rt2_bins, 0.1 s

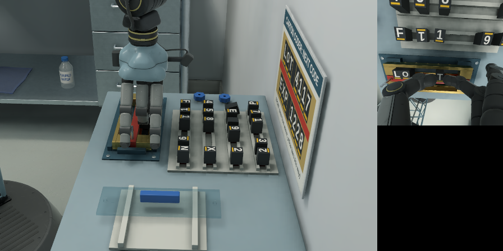R 652 196 47, -1 1 -100, 62 -78 -1, 12, tips 0 -19 158, 30 110 168, 0 16 160, -30 110 168. Base. Camera 1296 -446 572, -54 66 -52, 77 64 2

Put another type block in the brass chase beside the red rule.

0 128 128 127 128 128 128 255 128 128 128 128 128 128 128 128 128 128 128 128 128 128 128
